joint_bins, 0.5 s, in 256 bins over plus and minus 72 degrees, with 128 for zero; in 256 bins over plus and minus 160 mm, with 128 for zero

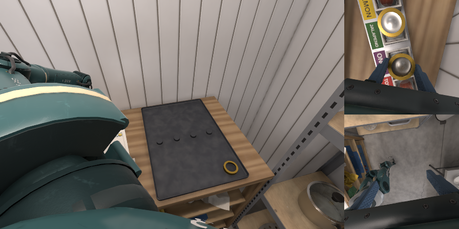R joints 76 140 -42 135 -54 108 -155, 113 -427 437, 0 0 -100, -34 -94 0, 110. L joints 90 101 -128 62 -86 63 114, 124 757 104, -23 12 -97, 48 88 -1, 57. Torso joints 499. Base. Head 50 42. Camera 83 64 634, 48 57 -67, 77 -64 0

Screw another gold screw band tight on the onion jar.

128 128 128 128 128 128 128 255 128 129 131 129 126 130 128 106 128 128 128 128 128 128
